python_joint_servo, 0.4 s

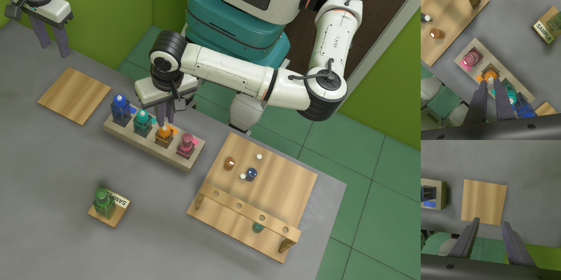R joints 91 64 -79 106 -86 101 -140, 433 -324 188, 0 0 -100, 6 -100 0, 47. L joints 95 14 -90 91 -85 91 -46, 441 10 158, 0 0 -100, 84 -55 0, 14. Torso joints 375. Base. Camera 869 256 1008, -46 -13 -88, -49 86 13
right.servo_j([1.596, 1.112, -1.386, 1.855, -1.499, 1.768, -2.451])
right.gripper.move(0.047)
left.servo_j([1.661, 0.248, -1.564, 1.588, -1.479, 1.596, -0.808])
left.gripper.move(0.014)
torso.move(0.375)
base.move(0.000, 0.000, 0.000)

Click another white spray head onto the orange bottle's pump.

left.servo_j([1.623, 0.249, -1.591, 1.595, -1.516, 1.560, -0.805])
left.gripper.move(0.000)
